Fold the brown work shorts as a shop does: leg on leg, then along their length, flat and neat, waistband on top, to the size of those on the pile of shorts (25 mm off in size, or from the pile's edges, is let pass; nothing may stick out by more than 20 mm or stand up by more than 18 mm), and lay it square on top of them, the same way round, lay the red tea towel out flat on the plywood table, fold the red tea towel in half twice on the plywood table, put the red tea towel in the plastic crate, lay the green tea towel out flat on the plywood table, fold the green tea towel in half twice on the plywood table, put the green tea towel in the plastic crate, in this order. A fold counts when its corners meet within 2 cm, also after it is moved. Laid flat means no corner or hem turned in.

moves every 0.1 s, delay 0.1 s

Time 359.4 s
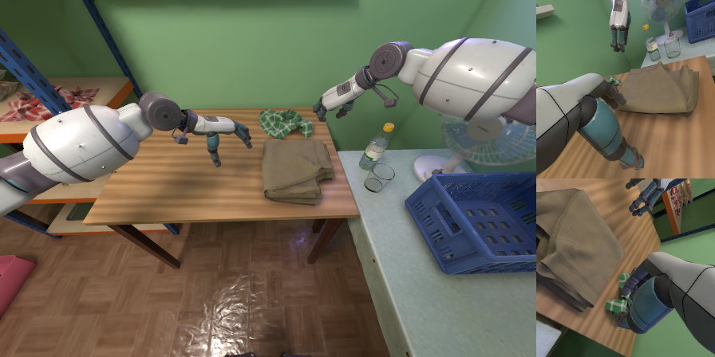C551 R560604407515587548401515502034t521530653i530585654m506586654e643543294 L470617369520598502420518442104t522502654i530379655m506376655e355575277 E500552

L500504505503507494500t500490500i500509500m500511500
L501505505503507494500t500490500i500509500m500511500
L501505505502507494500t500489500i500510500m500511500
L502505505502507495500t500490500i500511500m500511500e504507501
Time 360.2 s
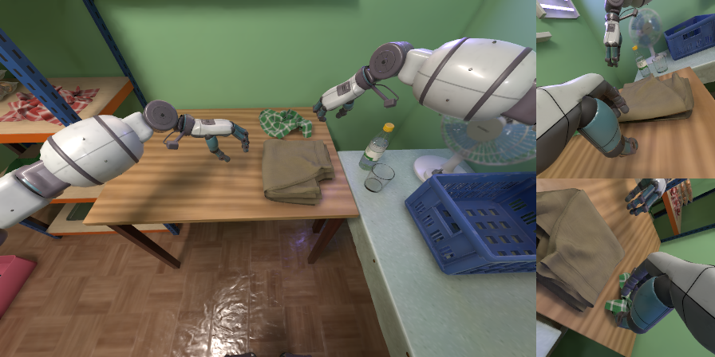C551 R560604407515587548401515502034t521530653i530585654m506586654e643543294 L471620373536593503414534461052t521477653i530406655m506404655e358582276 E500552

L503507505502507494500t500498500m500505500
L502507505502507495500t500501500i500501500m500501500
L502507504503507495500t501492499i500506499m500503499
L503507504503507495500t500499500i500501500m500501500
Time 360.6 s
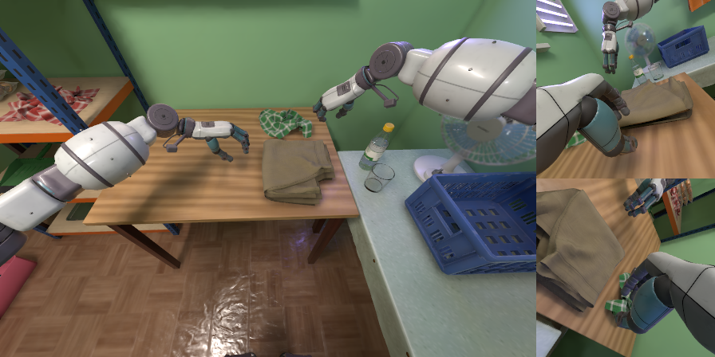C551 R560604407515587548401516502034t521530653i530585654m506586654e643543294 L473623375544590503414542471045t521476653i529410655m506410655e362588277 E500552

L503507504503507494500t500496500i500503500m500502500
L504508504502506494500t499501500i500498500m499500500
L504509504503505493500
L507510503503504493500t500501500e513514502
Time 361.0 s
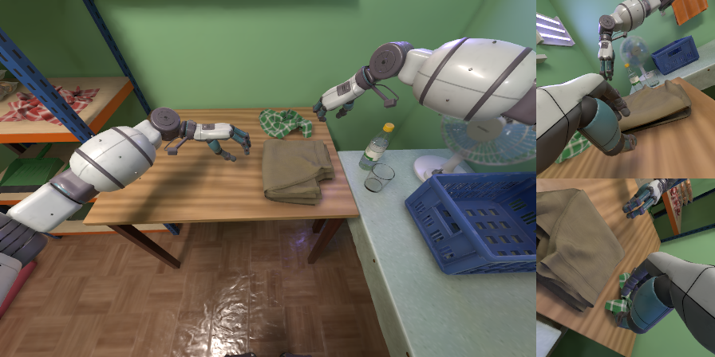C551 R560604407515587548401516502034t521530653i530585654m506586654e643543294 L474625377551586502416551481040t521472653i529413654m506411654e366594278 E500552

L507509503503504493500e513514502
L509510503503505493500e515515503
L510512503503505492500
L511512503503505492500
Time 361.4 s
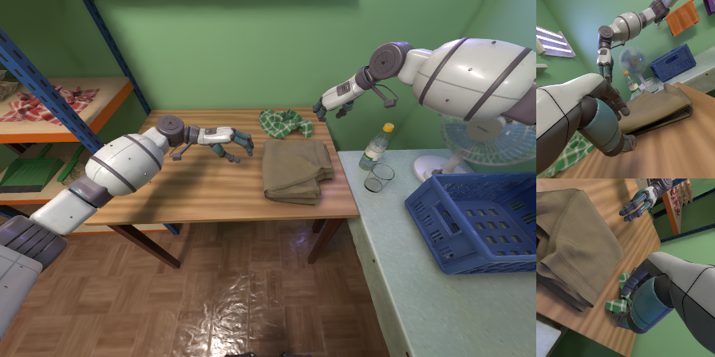C551 R560604407515587548401516502034t521530653i530585654m506586654e643543294 L477629378560580502421560488042t521473653i530411654m505411654e372601279 E500552

L511512502503504493500
L511512502503504494500
L510510502502504494500
L508509502501503495500
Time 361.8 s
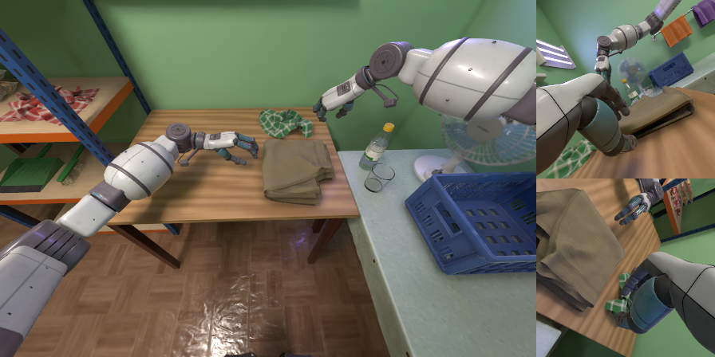C551 R560604407515587548401516502034t521530653i530585654m506586654e643543294 L482633379568573502427568496042t521473653i530411654m505411654e380607280 E500552

L506506502501502497500
hold
L501501500
hold
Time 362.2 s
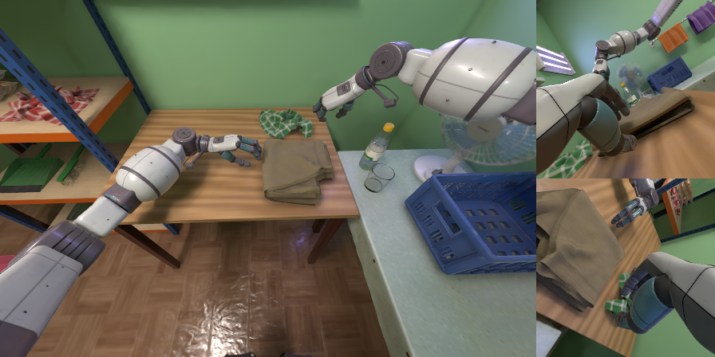C551 R560604407515587548401516502034t521530653i530585654m506586654e643543294 L485636379572570500430572500042t521473653i530411654m505411654e384611281 E500552

hold
hold
L502501500
L504502501
L506502501
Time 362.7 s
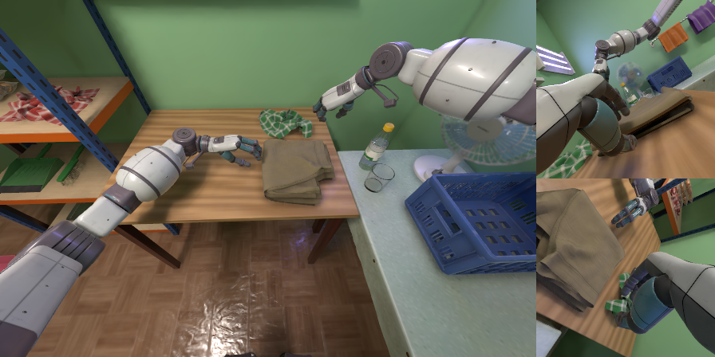C551 R560604407515587548401515502034t521530653i530585654m506586654e643543294 L485636379572570501430572500042t521473653i530411654m505411654e385611281 E500552

L506502501
L506502500
L506503500500500499500
L506502500
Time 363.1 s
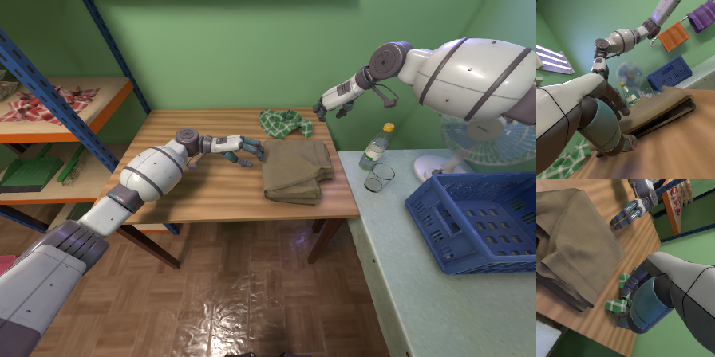C551 R560604407515587548401516502034t521530653i530585654m506586654e643543294 L488637380571570500430571500042t521473653i530411654m505411654e386611282 E500552

L505502500
L505502500e501498502
L505502500
L506502501
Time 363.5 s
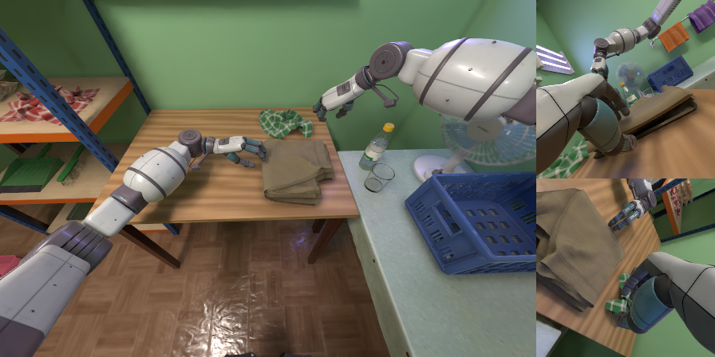C551 R560604407515587548401516502034t521530653i530585654m506586654e643543294 L490638380572569500431572500042t521473653i530411654m505411654e387612282 E500552

L506503500
L506502500
L506502500
L506502500
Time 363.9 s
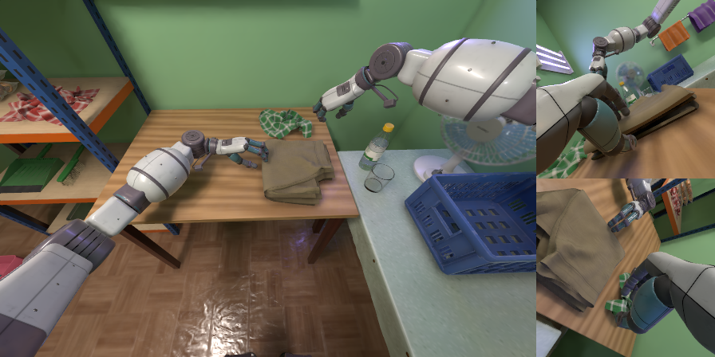C551 R560604407515587548401515502034t521530653i530585654m506586654e643543294 L492639380572569500431572500042t521473653i530411654m505411654e389612283 E500552

L506502500
L506501500
L506502500
L505502500
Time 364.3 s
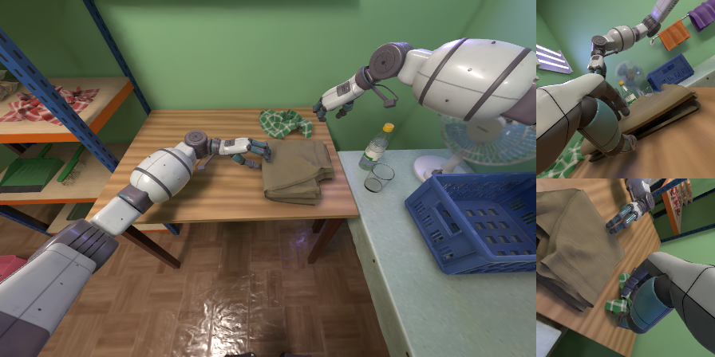C551 R560604407515587548401516502034t521530653i530585654m506586654e643543294 L495640380572569500431572500042t521473653i530411654m505411654e390613284 E500552

L503501501
hold
hold
hold
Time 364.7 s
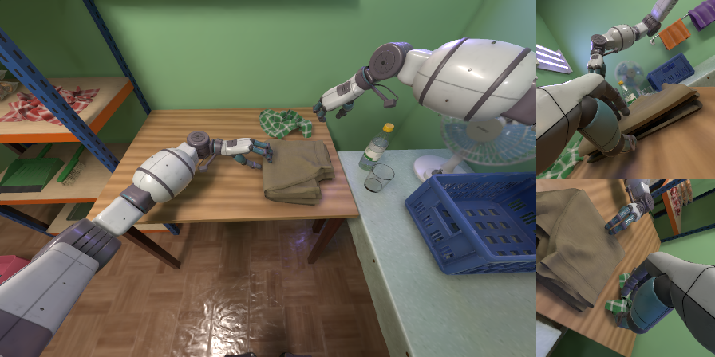C551 R560604407515587548401515502034t521530653i530585654m506586654e643543294 L496640380572569500431572500042t521473653i530411654m505411654e391614284 E500552

Lt500498500i500501500m500502500
Lt500495500i500504500m500504500
Lm500504500
Lt500496500i500504500m500504500
Lt500496500i500504500m500504500
Lt500496500i500504500m500504500
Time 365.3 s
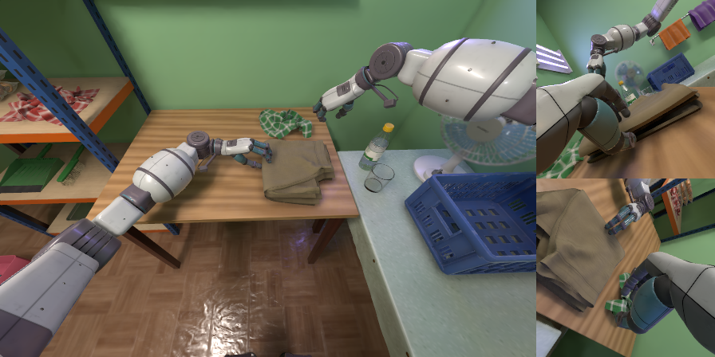C551 R560604407515587548401515502034t521530653i530585654m506586654e643543294 L496640380572569501431572500031t522468653i529416654m505416654e391614284 E500552

Lt500496500i500504500m500504500
Lt500496500i500504500m500504500
Lt500496500i500504500m500504500
Lt500496500i500504500m500504500
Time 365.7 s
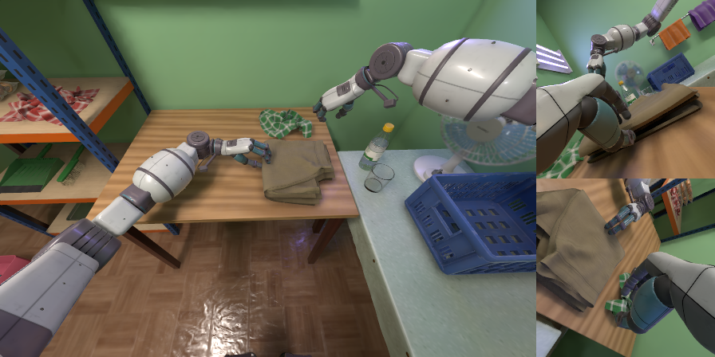C551 R560604407515587548401515502034t521530653i530585654m506586654e643543294 L496640380572569500431572500021t522463653i529421654m505421654e391614284 E500552

Lt500496500i500504500m500505500
Lt500496500i500504500m500505500
Lt500496500i500505500m500505500
Lt500495500i500505500m500505500
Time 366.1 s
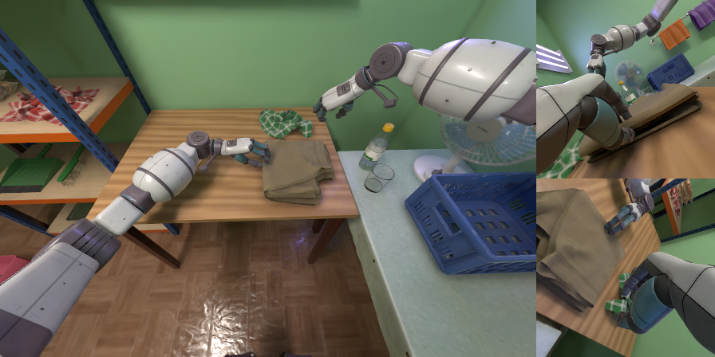C551 R560604407515587548401515502034t521530653i530585654m506586654e643543294 L496640380572569501431572500013t522459653i529425655m505426655e391614284 E500552

Lt500494500i500506500m500506500
Lt500495499i500507499m501506499
Lt500498499i500508499m501507499
Li500503499m500507499
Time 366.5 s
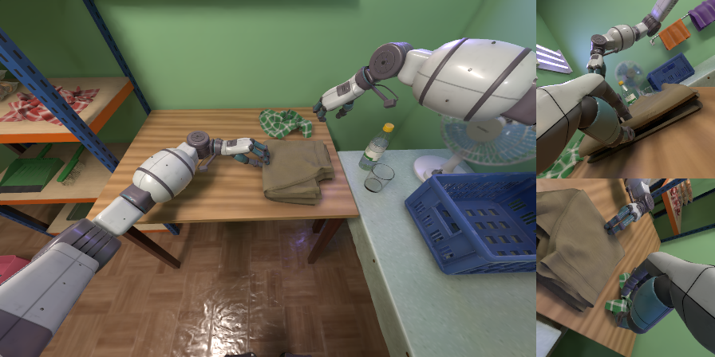C551 R560604407515587548401515502034t521530653i530585654m506586654e643543294 L496640380572569500431572500010t521460655i530428656m506430655e391614284 E500552

Lm500507499
L500500500t500494499i500504499m500505499
Lt502480494i500513496m501506496
Lt504468489i499522492m501510494
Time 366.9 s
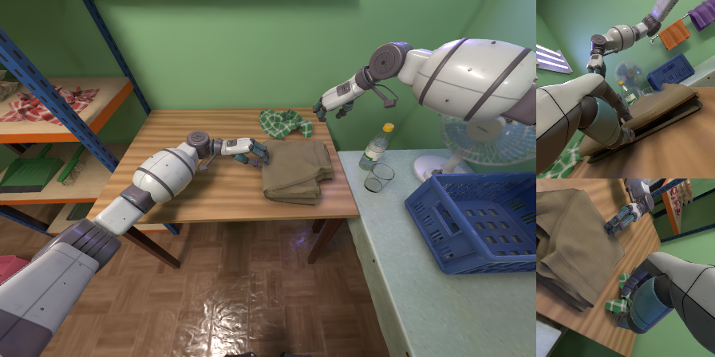C551 R560604407515587548401515502034t521530653i530585654m506586654e643543294 L496640380572569500431572500008t521460654i530430655m505434656e391614284 E500552

Lt505462483i499526488m501512492
Li499524489m501512494
L500501500t506464484m501512494
L500501500
Li499524489m501513494
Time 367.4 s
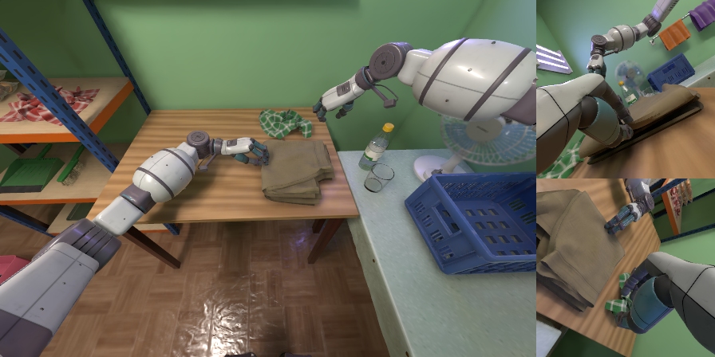C551 R560604407515587548401515502034t521530653i530585654m506586654e643543294 L496640380572569501431572500000t520455653i530434655m505435654e391614284 E500552

L500501500t506464484
hold
L500500500m501513493
Lt506463484
L501501500i499524488
hold
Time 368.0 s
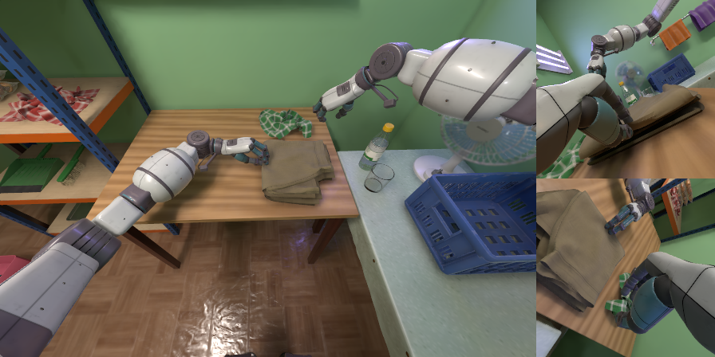C551 R560604407515587548401515502034t521530653i530585654m506586654e643543294 L497639380572569501431572500000t520455653i529434655m504436655e391614284 E500552

hold
L500500500i497524489
hold
hold
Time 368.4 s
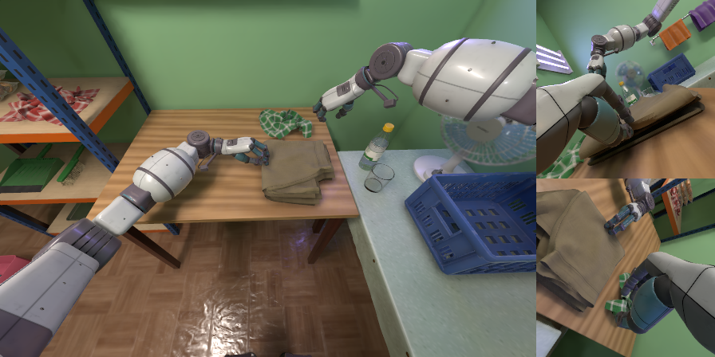C551 R560604407515587548401515502034t521530653i530585654m506586654e643543294 L497639380572569501431572500000t520454653i531435655m504436654e391614284 E500552

Lm503514494
hold
Li499524488m502514493
hold
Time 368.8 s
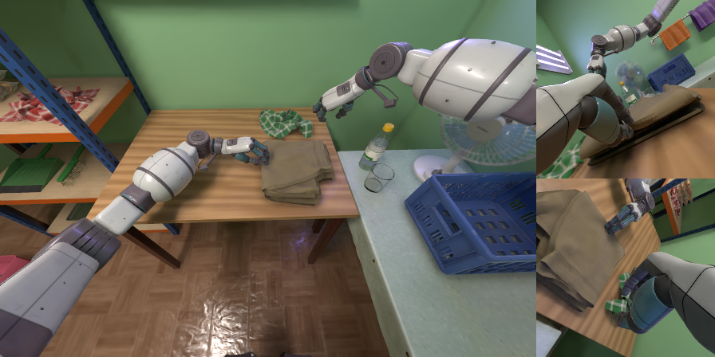C551 R560604407515587548401515502034t521530653i530585654m506586654e643543294 L497639380572569501431572500000t520455653i530435655m507436655e391613284 E500552

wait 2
L501500499500500499500
L501498500500500498500
L501498500500500498500
L502498500500500498500
L504499500500500498500
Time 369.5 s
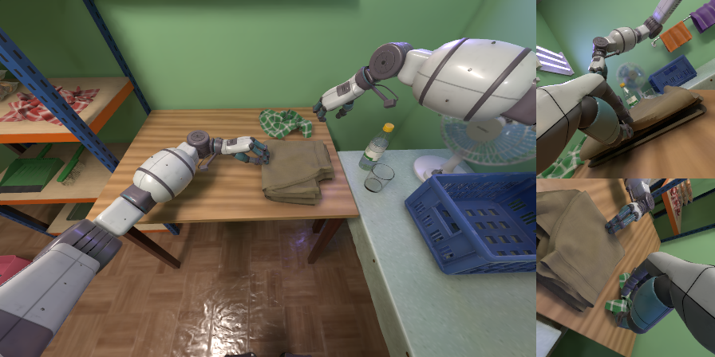C551 R560604407515587548401515502034t521530653i530585654m506586654e643543294 L497638380574568501432574500000t520455653i529435655m507436655e392614284 E500552

L505499500500500497500
L506500500
L507501500500500498500
L507501500500500498500
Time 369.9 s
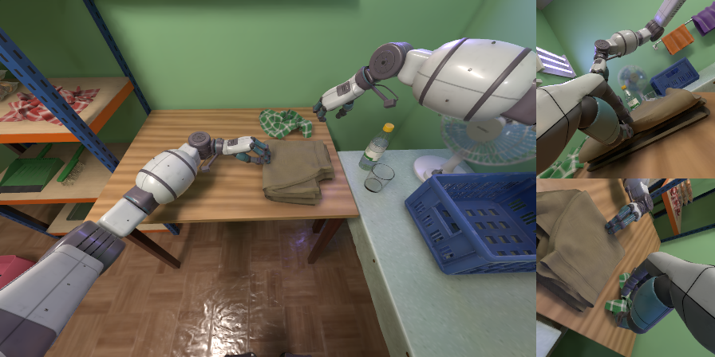C551 R560604407515587548401516502034t521530653i530585654m506586654e643543294 L499637380576565501435576499000t520455653i529436655m507436655e393615284 E500552

L507502500500500498500e504502501
L507502500500500498500
L507503500
L507502500
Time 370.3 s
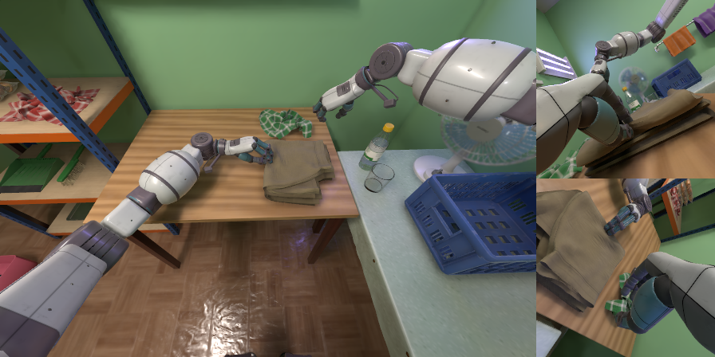C551 R560604407515587548401516502034t521530653i530585654m506586654e643543294 L501637380578563501437578500000t520455653i529436655m507436655e395616284 E500552

L508501500
L508501500
hold
hold
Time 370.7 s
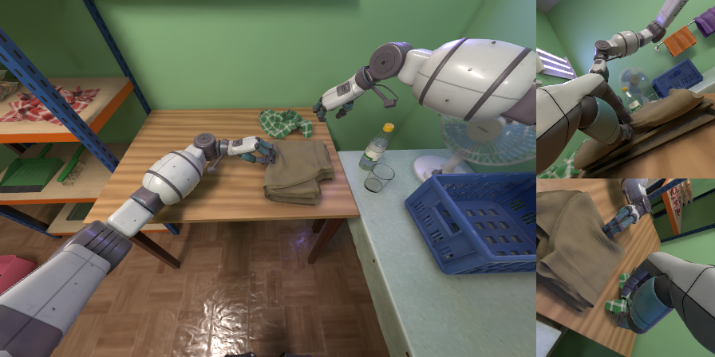C551 R560604407515587548401516502034t521530653i530585654m506586654e643543294 L504637380578563501437578500000t520455653i529436655m507436655e397617285 E500552

hold
L499502499
L496502499
L493501500
L491501500
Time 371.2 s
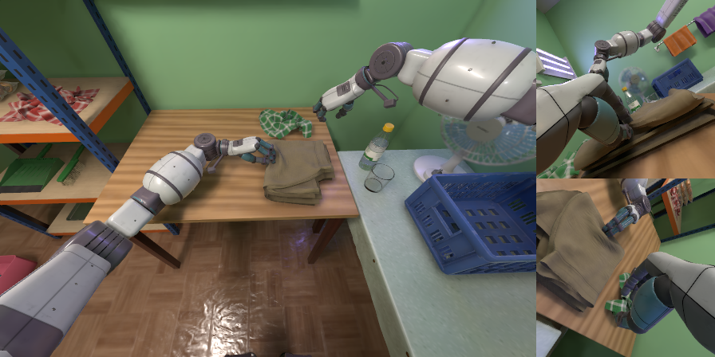C551 R560604407515587548401515502034t521530653i530585654m506586654e643543294 L503637380578563501437578500000t520455653i529436655m507436655e396617284 E500552

L489501499
L489502499
L489502499
L490501499e493497499
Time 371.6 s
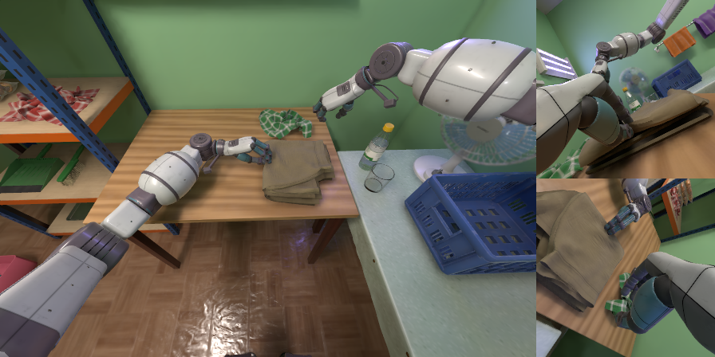C551 R560604407515587548401515502034t521530653i530585654m506586654e643543294 L499637380578563501437578500000t520455653i529436655m507436655e395617283 E500552

L489500500
L489500500
L489502500
L491502499
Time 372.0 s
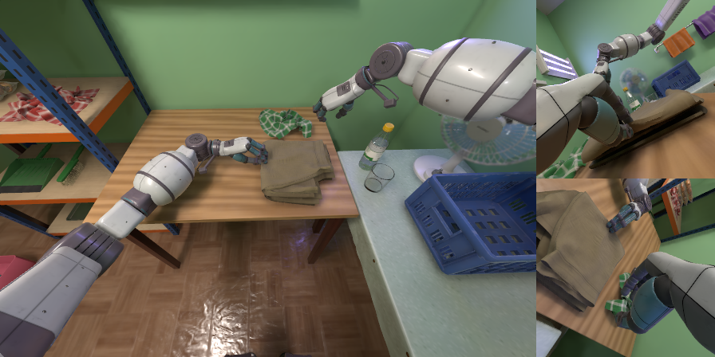C551 R560604407515587548401515502034t521530653i530585654m506586654e643543294 L495638380578563501437578500000t520455653i529436655m507436655e392616282 E500552

L493502500
L495501500
hold
L498500500
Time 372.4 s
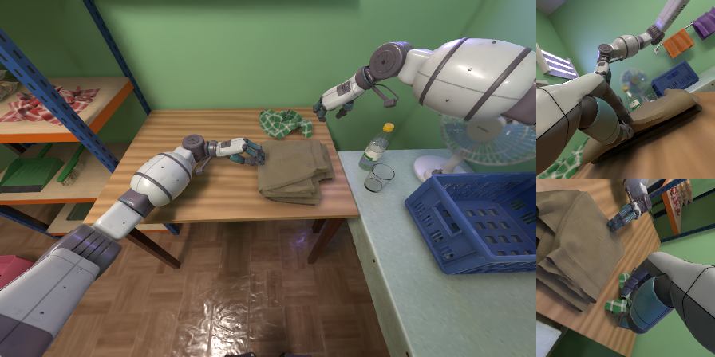C551 R560604407515587548401515502034t521530653i530585654m506586654e643543294 L492638380578563501437578500000t520455653i529436655m507436655e391616282 E500552

hold
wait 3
L499501500t504474490i500513494m499505496
L499502500t502500498i501491499m498486499
L500503500t501519500i500476501m499476500
